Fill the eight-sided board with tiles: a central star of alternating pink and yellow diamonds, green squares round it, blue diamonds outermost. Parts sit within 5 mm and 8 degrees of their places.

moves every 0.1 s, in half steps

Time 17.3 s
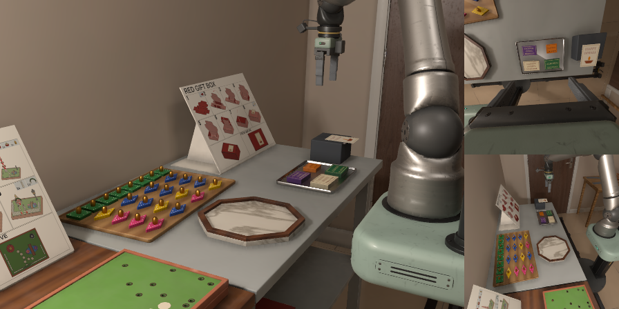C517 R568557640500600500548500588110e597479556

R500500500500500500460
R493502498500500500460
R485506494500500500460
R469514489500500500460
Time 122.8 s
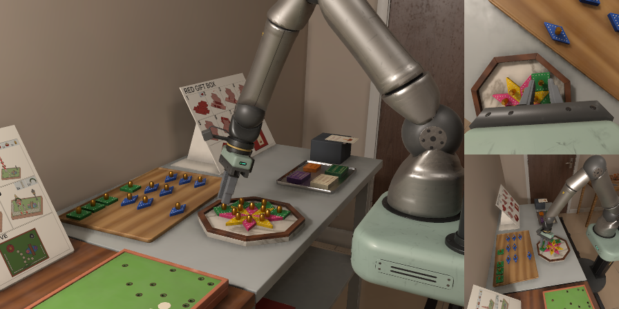C517 R494621562473596493472500596026e542488529

R457484526500518500500
R438496538500522500500
R424502549499522498500
R418500554502522499500e450548498
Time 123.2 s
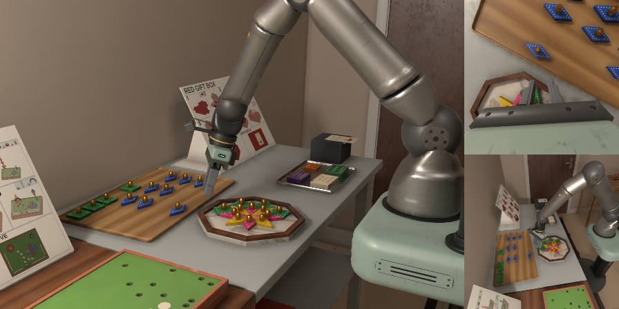C517 R481618570473596496488501599026e534494526

R413500555502522499500
R415500556500524500500
R413500555500524500500
R416500555500524500500
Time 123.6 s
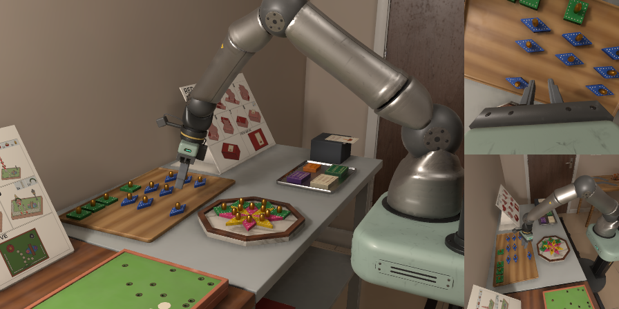C517 R462618582474597501506501600026e523507526

R415500556500522500500
R415500556500522500500e461578525
R413500557502524499500e467586536
R415500556503524500500
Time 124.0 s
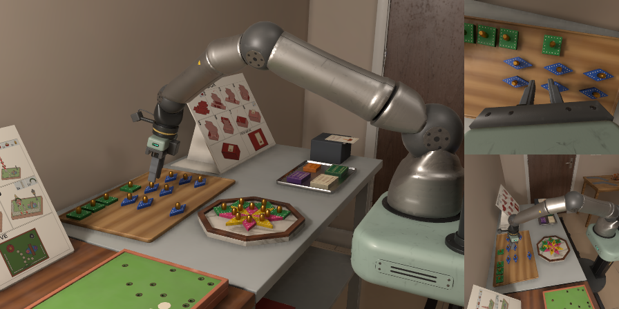C517 R443618595476597505523500597026e514525532

R419500553501524502500
R429500545498522501500
R449510532500518500500
R470520520501514502500
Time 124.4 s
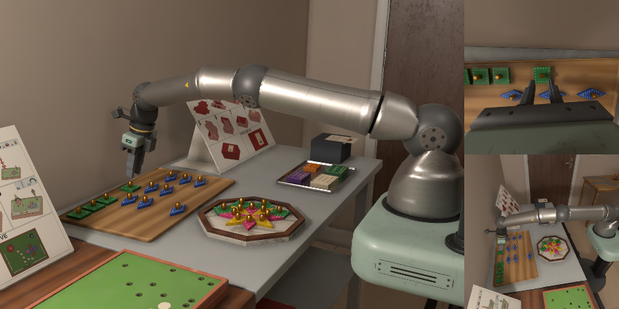C517 R429619603478597509537500593026e511547544

R485514509
hold
hold
R499498498500502500500
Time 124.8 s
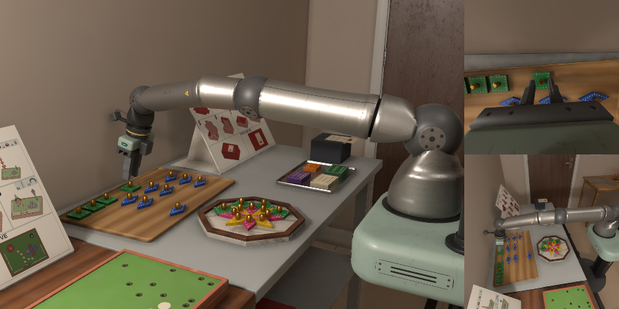C517 R427621605478597510542500591026e512552546

hold
R500500500
hold
hold
R500518500
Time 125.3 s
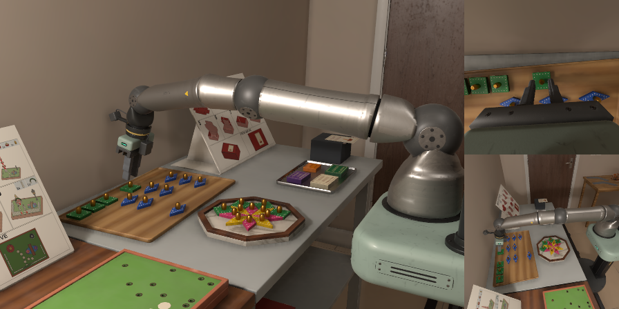C517 R426621605478597510542500591026e512552546

R500532500
R500532500
R500518500
R500508500
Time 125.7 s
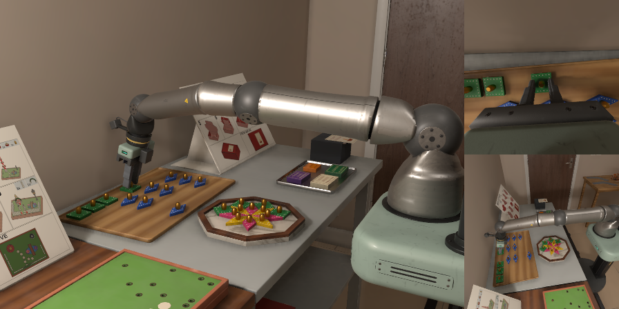C517 R426627605478597510542500591026e512555547

hold
R500500500500500500474
hold
hold
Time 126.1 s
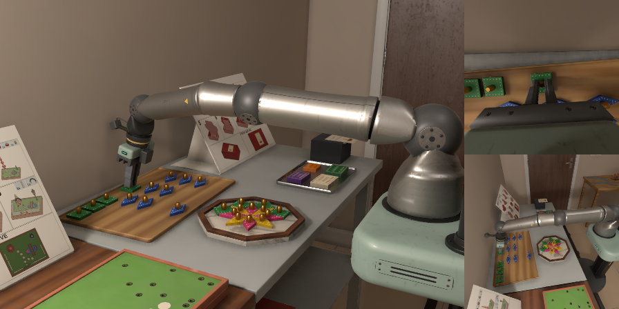C517 R426627605478597510542500591012e512555547

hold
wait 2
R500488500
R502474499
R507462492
